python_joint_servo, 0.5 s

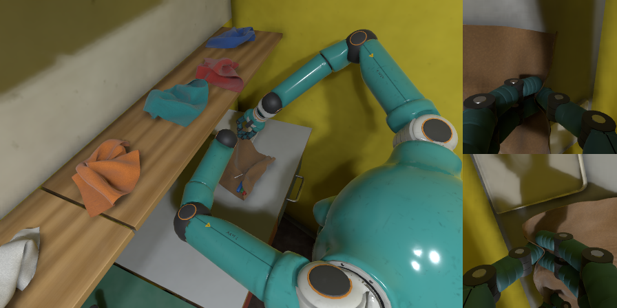R joints 121 62 -120 104 64 -39 -96, 616 -199 927, 58 6 -82, -82 1 -58, 0, tips 0 -5 146, 12 4 147, -12 4 148. L joints 90 26 -69 76 -128 66 70, 630 -63 886, 51 -22 -83, 85 1 52, 0, tips 0 5 146, 12 -6 147, -12 -6 148. Torso joints 453. Base. Camera 50 418 1659, 50 -49 -71, -75 -66 -7
right.servo_j([2.107, 1.085, -2.087, 1.807, 1.120, -0.682, -1.677])
right.gripper.move(0.000)
right.move_thumb(0.000, -0.005, 0.146)
right.move_index(0.012, 0.004, 0.147)
right.move_middle(-0.012, 0.004, 0.148)
left.servo_j([1.579, 0.449, -1.201, 1.324, -2.231, 1.146, 1.226])
left.gripper.move(0.000)
left.move_thumb(0.000, 0.005, 0.146)
left.move_index(0.012, -0.006, 0.147)
left.move_middle(-0.012, -0.006, 0.148)
torso.move(0.453)
base.move(0.000, 0.000, 0.000)

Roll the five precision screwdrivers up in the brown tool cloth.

right.servo_j([2.144, 1.153, -2.083, 1.932, 1.080, -0.737, -1.627])
right.move_thumb(0.000, 0.003, 0.143)
right.move_index(0.012, -0.002, 0.144)
right.move_middle(-0.012, -0.004, 0.144)
left.servo_j([1.674, 0.447, -1.222, 1.514, -2.304, 1.406, 1.418])
left.move_thumb(0.000, -0.005, 0.142)
left.move_index(0.012, 0.002, 0.144)
left.move_middle(-0.012, 0.002, 0.144)
